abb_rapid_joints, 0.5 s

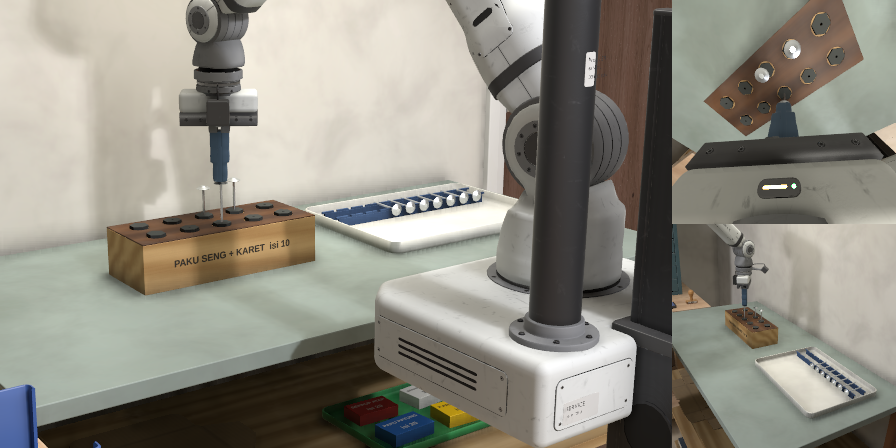R joints -16 32 98 0 49 48, 589 148 152, 1 0 -100, -53 -85 -1, 0. Torso joints 575. Base. Camera -813 948 506, 78 -56 -26, -58 -81 0
MoveAbsJ [-15.6,32.0,98.3,-0.1,49.3,47.9], vmax, fine, tool0;
g_MoveTo 0.0;
Set_torso [574.5];
Set_base [0.0,0.0,0.0];

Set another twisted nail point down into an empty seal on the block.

MoveAbsJ [-15.6,34.8,98.4,-0.1,47.3,47.9], vmax, fine, tool0;
g_MoveTo 0.3;
Set_torso [572.7];
Set_base [0.2,0.0,0.0];
